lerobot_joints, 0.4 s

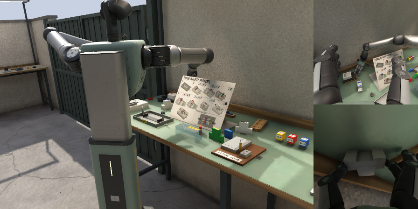R joints 83 46 -100 72 -60 -6 24, 666 -358 32, 25 1 -97, -4 100 0, 83, tips 0 -53 145, 23 88 140, 0 49 147, -23 97 134. L joints 131 51 -132 139 17 -12 -172, 464 -45 460, 39 -92 -7, -92 -38 -6, 126, tips 0 76 145, 23 -74 147, 0 -74 147, -23 -74 147. Torso joints 796. Base. Camera -1229 -494 603, 93 21 -29, 20 -98 -6
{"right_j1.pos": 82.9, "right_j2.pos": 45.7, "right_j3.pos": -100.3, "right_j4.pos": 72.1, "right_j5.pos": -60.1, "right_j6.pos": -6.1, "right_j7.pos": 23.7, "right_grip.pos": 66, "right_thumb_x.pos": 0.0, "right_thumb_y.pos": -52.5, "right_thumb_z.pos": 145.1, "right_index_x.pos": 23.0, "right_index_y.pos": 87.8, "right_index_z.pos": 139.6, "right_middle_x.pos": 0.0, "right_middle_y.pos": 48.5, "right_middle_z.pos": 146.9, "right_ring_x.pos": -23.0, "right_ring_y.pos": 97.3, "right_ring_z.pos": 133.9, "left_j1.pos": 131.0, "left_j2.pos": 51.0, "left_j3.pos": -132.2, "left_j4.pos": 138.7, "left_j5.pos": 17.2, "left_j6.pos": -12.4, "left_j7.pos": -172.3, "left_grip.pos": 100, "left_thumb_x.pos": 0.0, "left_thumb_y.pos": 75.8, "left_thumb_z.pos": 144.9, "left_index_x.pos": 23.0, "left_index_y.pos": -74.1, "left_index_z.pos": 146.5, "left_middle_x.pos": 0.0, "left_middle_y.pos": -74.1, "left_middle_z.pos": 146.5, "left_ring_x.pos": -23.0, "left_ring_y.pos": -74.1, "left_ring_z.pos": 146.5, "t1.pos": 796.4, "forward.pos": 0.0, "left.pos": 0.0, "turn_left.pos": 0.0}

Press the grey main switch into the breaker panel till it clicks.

{"right_j1.pos": 84.2, "right_j2.pos": 46.1, "right_j3.pos": -99.9, "right_j4.pos": 73.1, "right_j5.pos": -62.0, "right_j6.pos": -6.2, "right_j7.pos": 24.2, "right_grip.pos": 54, "right_thumb_x.pos": 0.0, "right_thumb_y.pos": -27.3, "right_thumb_z.pos": 143.2, "right_index_x.pos": 23.0, "right_index_y.pos": 78.1, "right_index_z.pos": 145.0, "right_middle_x.pos": 0.0, "right_middle_y.pos": 12.5, "right_middle_z.pos": 140.9, "right_ring_x.pos": -23.0, "right_ring_y.pos": 89.3, "right_ring_z.pos": 139.9, "left_j1.pos": 131.0, "left_j2.pos": 51.0, "left_j3.pos": -132.1, "left_j4.pos": 138.7, "left_j5.pos": 17.2, "left_j6.pos": -12.4, "left_j7.pos": -172.3, "left_grip.pos": 100, "left_thumb_x.pos": 0.0, "left_thumb_y.pos": 75.8, "left_thumb_z.pos": 144.9, "left_index_x.pos": 23.0, "left_index_y.pos": -74.1, "left_index_z.pos": 146.5, "left_middle_x.pos": 0.0, "left_middle_y.pos": -74.1, "left_middle_z.pos": 146.5, "left_ring_x.pos": -23.0, "left_ring_y.pos": -74.1, "left_ring_z.pos": 146.5, "t1.pos": 796.4, "forward.pos": 0.0, "left.pos": 0.1, "turn_left.pos": 0.0}
